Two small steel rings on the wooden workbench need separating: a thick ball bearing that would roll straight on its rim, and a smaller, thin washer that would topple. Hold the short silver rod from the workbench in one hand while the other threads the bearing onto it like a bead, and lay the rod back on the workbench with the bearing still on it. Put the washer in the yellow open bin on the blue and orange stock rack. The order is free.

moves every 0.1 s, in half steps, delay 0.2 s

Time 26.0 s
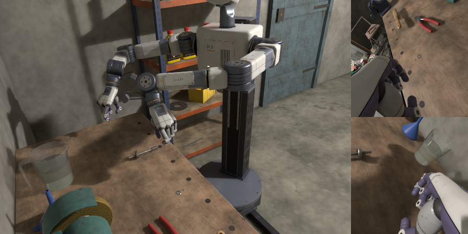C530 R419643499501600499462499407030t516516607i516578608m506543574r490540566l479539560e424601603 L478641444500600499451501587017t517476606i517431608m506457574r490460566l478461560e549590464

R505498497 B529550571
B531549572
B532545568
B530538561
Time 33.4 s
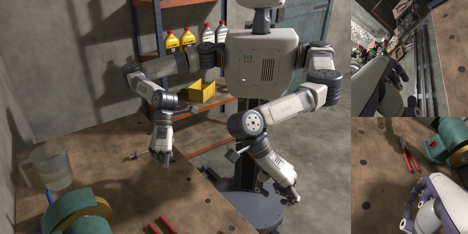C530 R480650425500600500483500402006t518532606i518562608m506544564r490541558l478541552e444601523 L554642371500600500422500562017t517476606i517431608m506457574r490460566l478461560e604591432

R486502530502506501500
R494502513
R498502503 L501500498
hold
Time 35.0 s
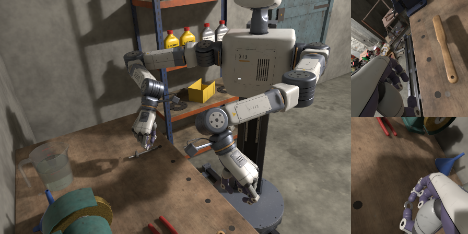C530 R461650455500600501462501408006t518532606i518562608m506544564r490541558l478541552e442598556 L528642376500600500432500573017t517476606i517431608m506457574r490460566l478461560e584591434

B497496433
B498496429
B498496425
B497495421
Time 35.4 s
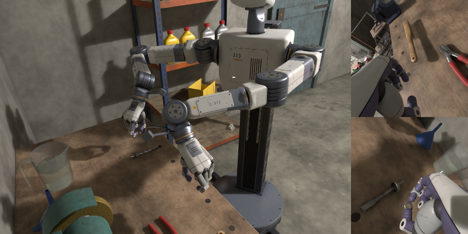C530 R447650480500600501446500416006t518532606i518562608m506544564r490541558l478541552e446598583 L499642390500600500446500584017t517476606i517431608m506457574r490460566l478461560e564591437

B497494419
B498494415
B498494413
B499493411
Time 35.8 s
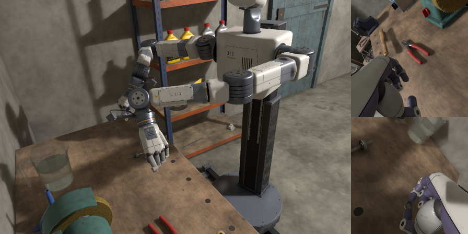C530 R435650514500600500429500430006t518532606i518562608m506544564r490541558l478541552e457598615 L466642415500600500466500594017t517476606i517431608m506457574r490460566l478461560e540591447

B499493412
B499493411
B500493412
B501493413
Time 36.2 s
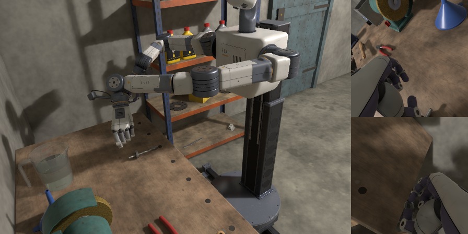C530 R430650556500600500413500451006t518532606i518562608m506544564r490541558l478541552e478598647 L435642452500600500491500600017t517476606i517431608m506457574r490460566l478461560e515591463

B500493415
Rt499502499i501494498r499501499 B501494416
B502494419
B501495421
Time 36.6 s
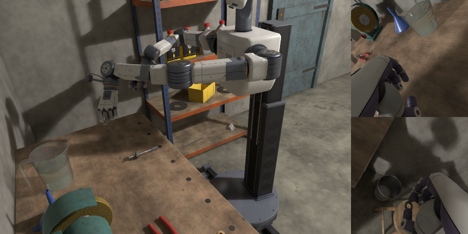C530 R436650596500600500403500474006t518532606i518562608m506544564r490541558l478541552e505598673 L414642495500600500516500599017t517476606i517431608m506457574r490460566l478461560e494591486

B501495424
B502496429
B503496433
B502496439
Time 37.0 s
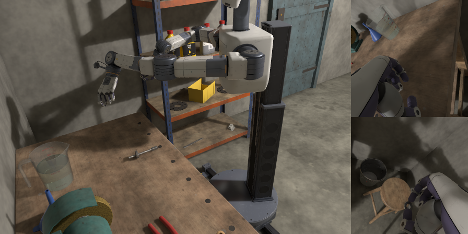C530 R449650630500600500400500497007t518531607i519561608m506544564r490542557l478541552e534598689 L405642537500600500538500592017t517476606i517431608m506457574r490460566l478461560e481591509

B502496444
B502497448
B502498455
B501499461
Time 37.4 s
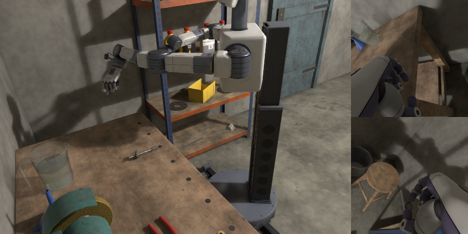C530 R464650655500600500401500515007t518531607i519561608m506544564r490542557l478541552e558598697 L404642570500600500554500584017t517476606i517431608m506457574r490460566l478461560e473591530

B501499467
B501499474
B501499481
B500499488
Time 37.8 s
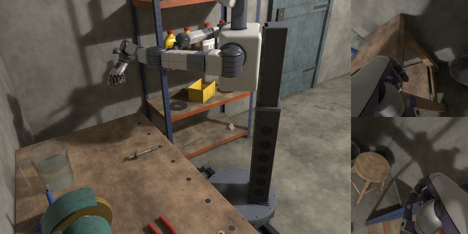C530 R476650668500600500404500527007t518531607i519561608m506544564r490542557l478541552e575598699 L406642592500600500564500577017t517476606i517431608m506457574r490460566l478461560e471591543

hold
hold
hold
hold
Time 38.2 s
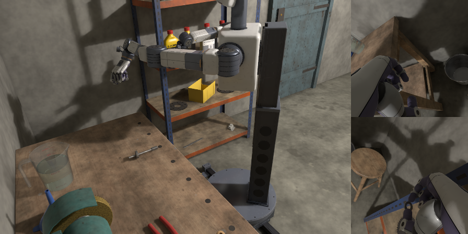C530 R481650673500600500405500531007t518531607i519561608m506544564r490542557l478541552e580598699 L408642599500600500567500574017t517476606i517431608m506457574r490460566l478461560e470591548

hold
hold
R500502500 L500502500
R500508500e500508500 L500508500e500508500
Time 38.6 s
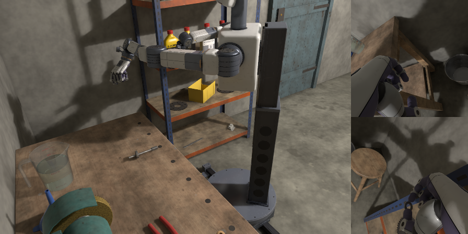C530 R481650672501600500405501530007t518531607i519561608m506544564r490542557l478541552e580598699 L408642599500600500567500574017t517476606i517431608m506457574r490460566l478461560e470591547

R500518500e500518500 L500518500e500518500
R500530500e500530500 L500530500e500530500
R500538500e500538500 L500538500e500538500
R500546500e500544500 L500546500e500546500
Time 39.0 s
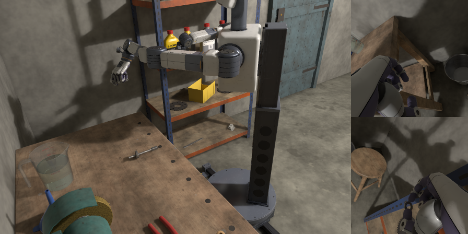C530 R481652672500600500405500530007t518531607i519561608m506544564r490542557l478541552e580600699 L408644599500600500567500574017t517476606i517431608m506457574r490460566l478461560e470593547

R500556500e500548500 L500556500e500552500
R500556500e500550500 L500556500e500552500
R500550500e500548500 L500550500e500548500
R500546500e500548500 L500546500e500546500
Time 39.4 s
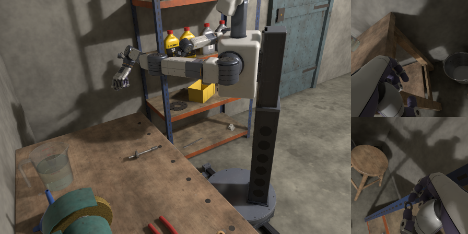C530 R481662672501600500405501530007t518531607i519561608m506544564r490542557l478541552e580609699 L408653599500600500567500574017t517476606i517431608m506457574r490460566l478461560e470602547

R500546500e500548500 L500546500e500546500
R500546500e500548500 L500546500e500546500
R500546500e500546500 L500544500e500546500
R500546500e500546500 L500544500e500546500
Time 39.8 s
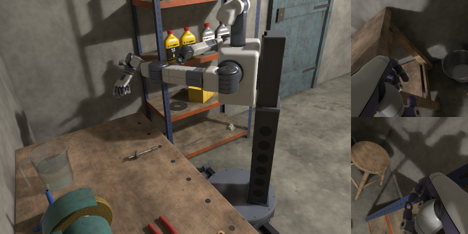C530 R481672672501600500405501530007t518531607i519561608m506544564r490542557l478541552e580619699 L408664599500600500567500574017t517476606i517431608m506457574r490460566l478461560e470612547

R500546500e500546500 L500548500e500548500
R500546500e500546500 L500548500e500546500
R500546500e500546500 L500546500e500546500
R500546500e500546500 L500544500e500546500
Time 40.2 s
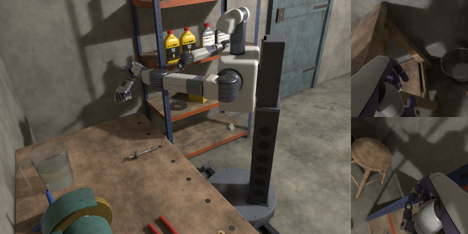C530 R481682672501600500405501530007t518531607i519561608m506544564r490542557l478541552e580628699 L408673599500600500567500574017t517476606i517431608m506457574r490460566l478461560e470621547

R500544500e500546500 L498542499e500544500
R500544500e500546500 L500544500e500544500
R500546500e500546500 L500546500e500546500
R500546500e500544500 L500546500e500546500
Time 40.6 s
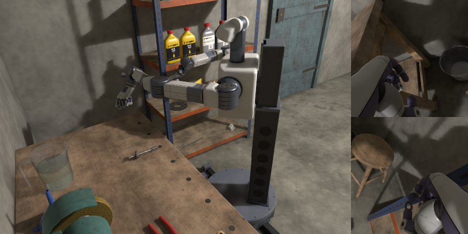C530 R481691672501600500405500530007t518531607i519561608m506544564r490542557l478541552e580638699 L408683599500600500567500574017t517476606i517431608m506457574r490460566l478461560e470631547

R500544500e500544500 L500546500e500546500
R500542500e500544500 L500542500e500544500
R500540500e500544500 L500540500e500542500
R500534500e500542500 L500534500e500538500
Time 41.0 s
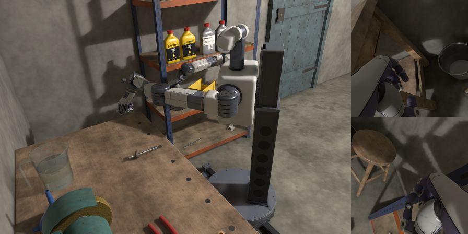C530 R481701672501600500405501530007t518531607i519561608m506544564r490542557l478541552e580647699 L408692599500600500567500574017t517476606i517431608m506457574r490460566l478461560e470640547

R500524500e500532500 L500524500e500528500
R500512500e500518500 L500512500
hold
hold
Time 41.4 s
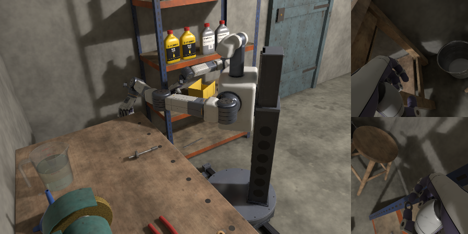C530 R481708672501600500405501530007t518531607i519561608m506544564r490542557l478541552e580656699 L408699599500600500567500574017t517476606i517431608m506457574r490460566l478461560e470648547

hold
hold
hold
R510502516502506501500
R524504534503514502500
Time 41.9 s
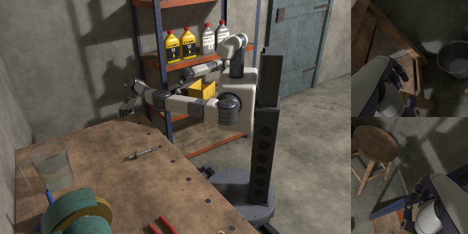C530 R481708672501600500405501530007t518531607i519561608m506544564r490542557l478541552e580656699 L408700599500600500567500574017t517476606i517431608m506457574r490460566l478461560e470649547

R539506557505524504500
R548508571505530504500
R554508583508534503500
R559508587509534505500
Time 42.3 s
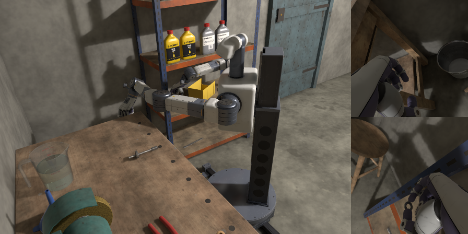C530 R486709681499600503409498542007t518531607i519561608m506544564r490542557l478541552e586655699 L408700599500600500567500574017t517476606i517431608m506457574r490460566l478461560e470649547

R560508588509536505500
R559508587508536506500
R559510590506536505500
R557510589508536503500
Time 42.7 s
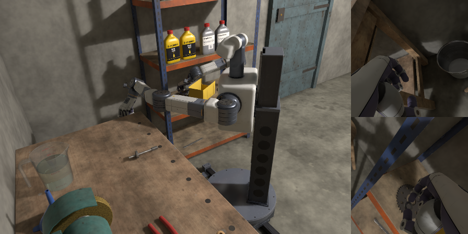C530 R498710699497600509422492563007t518531607i519561608m506544564r490542557l478541552e598649697 L408700599500600500567500574017t517476606i517431608m506457574r490460566l478461560e470649547

R559508590509538505500
R557508589509536505500
R557510589508536506500e527494491
R559512590508536506500e519498492
